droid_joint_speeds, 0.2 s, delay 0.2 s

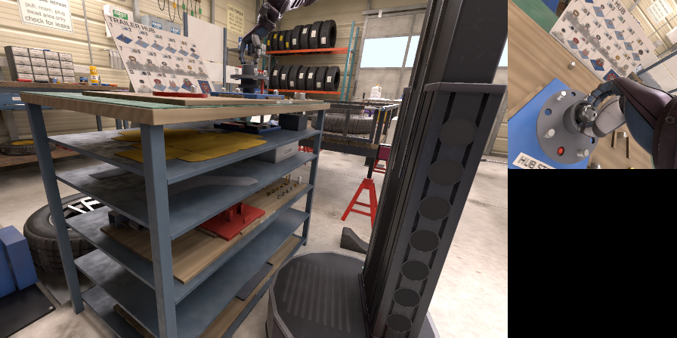R joints 78 50 -113 125 26 -78 109, 439 -167 999, 0 0 -100, 96 -29 0, 41, tips 12 12 104, 20 66 105, 5 65 105, -8 34 53, -18 33 47. Torso joints 828. Base. Camera 131 707 891, 28 -91 -30, -95 -31 5

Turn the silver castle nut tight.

[0.59, 0.11, -0.65, -0.45, 0.68, 1.88, -2.13, 0.50, 0.000, 0.000, 0.000, 0.000, 0.000, 0.000, 0.000, 0.000, 0.000, 0.001, 0.000, 0.006, -0.002, 0.001, 0.007, 0.004, 0.000, 0.000, 0.00]
